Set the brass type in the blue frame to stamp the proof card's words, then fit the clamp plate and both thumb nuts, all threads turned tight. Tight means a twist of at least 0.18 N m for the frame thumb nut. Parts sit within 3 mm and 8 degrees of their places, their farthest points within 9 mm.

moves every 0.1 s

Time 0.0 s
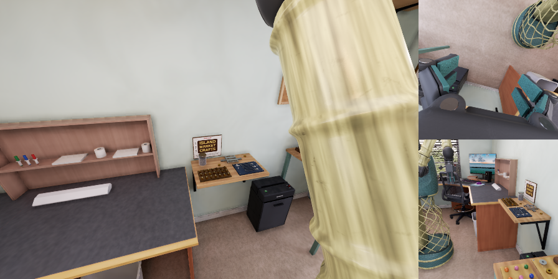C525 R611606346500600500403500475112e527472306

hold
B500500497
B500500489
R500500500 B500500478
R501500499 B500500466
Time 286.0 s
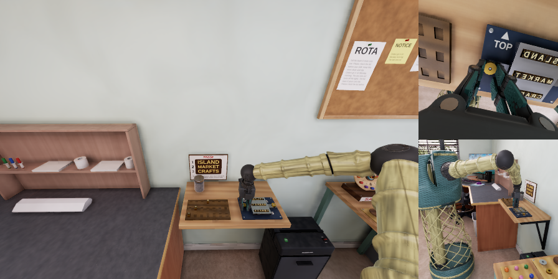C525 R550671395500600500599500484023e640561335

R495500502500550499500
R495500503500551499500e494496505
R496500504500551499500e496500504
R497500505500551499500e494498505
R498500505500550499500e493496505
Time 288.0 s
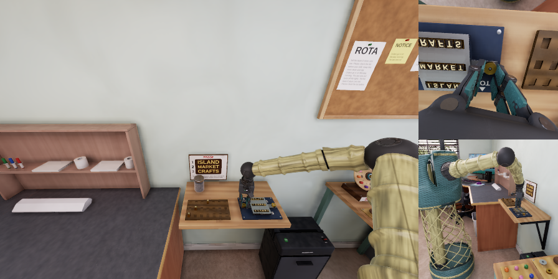C525 R551671401499600500403499523023e636556337

R499500499500487499508
R497500499499471500500
R494499500499455500500e498503503
R494499499500449500500e499504502
R495499498500447500500e500503501
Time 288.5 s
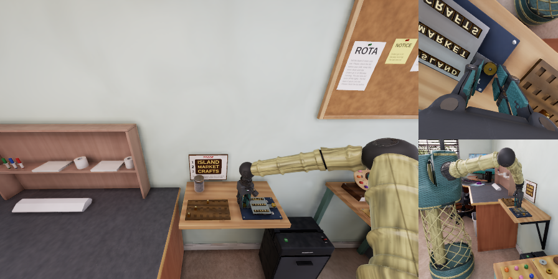C525 R549672400500600500407500463031e635557338

R495499497500447500500e500503501
R495500495500447501500e501502500
R496500494500447501500e503502498
R498499495500448500500e503502498
R499499495500448500500e503503498
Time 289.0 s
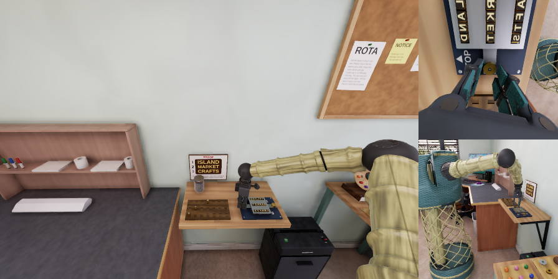C525 R547671398500600500482500402031e636558338

R500500495500448500500e503503498
R501500494500449500500e504503497
R501499494500449501500e505502496
R502499495499449501500e505502496
R503500496500450500500e505503496
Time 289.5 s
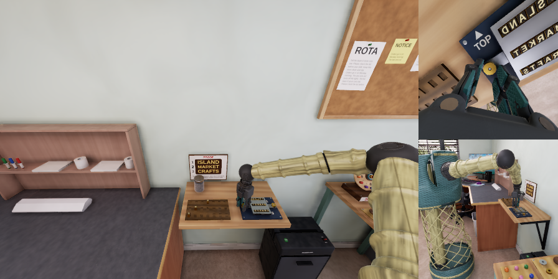C525 R548671395500600500571500430031e638559337

R504500497500450500500e505503496
R505499498500450500500e505503496
R505499499500449501500e506503495
R504500499500454501500e503502497
R502500500500471500500e501501499
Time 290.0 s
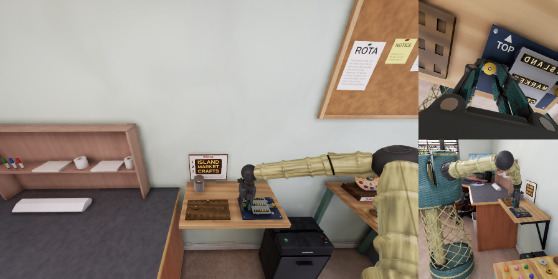C525 R550671394499600500599500515031e641561334

hold
hold
hold
R500500499500505500469
R499500499500512500500
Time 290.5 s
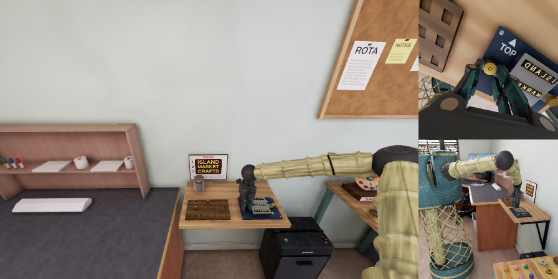C525 R551671394500600500598500521025e641561334

R497499500500528499500
R495499500500543499500e497498503
R495499501500549499500e496500504
R495499502500551499500e494498505
R496499503500551499500e492496506
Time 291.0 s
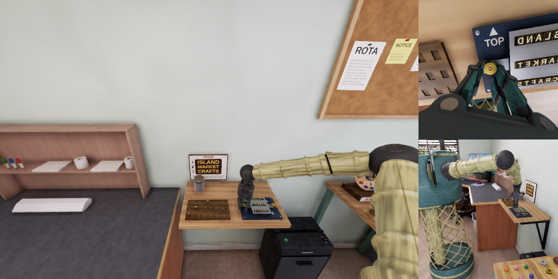C525 R548671395499600500586501448024e639560336

R497499504500550499500e493496505
R497499505500550499500e492497506
R498499505499551498500e494497505
R499499505499551498500e494497505
R501499505499551499500e494496504
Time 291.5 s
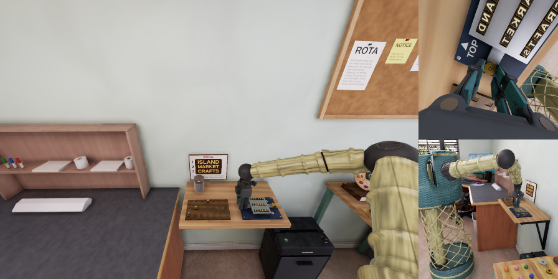C525 R547671397499600501507501400024e637559338

R502499505499552499500e494496504
R503499505499553499500e497497502
R504499504499553499500e498498501
R505499504499552499500e498498501
R505499503499553499500e499497500
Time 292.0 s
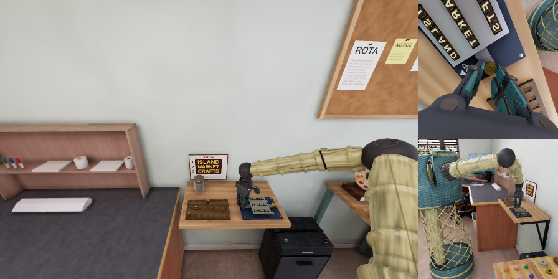C525 R548671400500600500420500439024e635557338

R506499501500553499500e500497499
R506499500500553499500e501497498
R506499499500549499500e501497498
R504499499500530499500
R502499499499511499500
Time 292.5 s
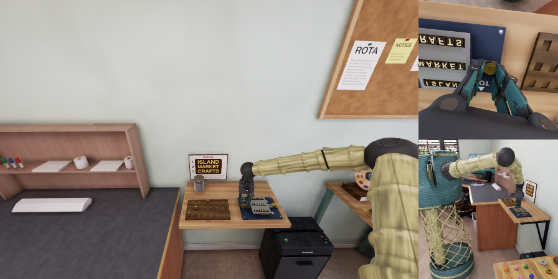C525 R551671401499600500402499521024e636556337

hold
R500499499
R500499499500498499510
R500499499500494499506
R499499500500487499500
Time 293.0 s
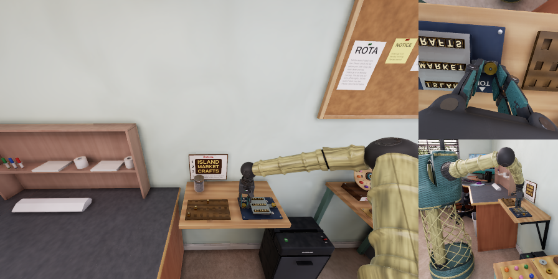C525 R551671401499600500402499520031e636556337

R496499500500471499500e499502502
R494500499499455500500e498504503
R494500498499448500500e498503503
R494500498500447500500e499502502
R495500497500447501500e501502500
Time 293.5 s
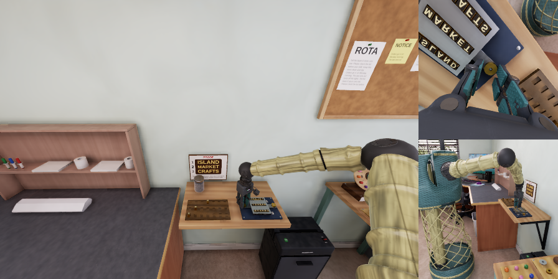C525 R548672400500600500417500444031e635557339

R496500495500448501500e500502500
R497499495500448500500e502502499
R497499494500447500500e502503499
R498500494500447501500e503503498
R500499495500449501500e504503497
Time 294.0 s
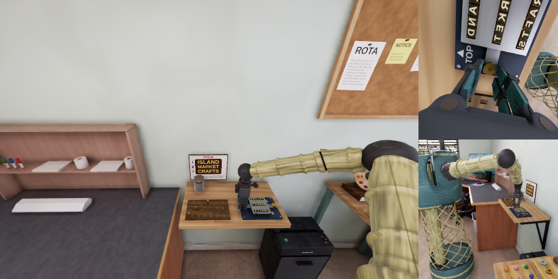C525 R547672397500600500501500400031e636559338

R501499495500449500500e504503497
R502500494500449500500e504504497
R503500495500450500500e505502496
R503499496500450500500e505502496
R504499497499450500500e505503496
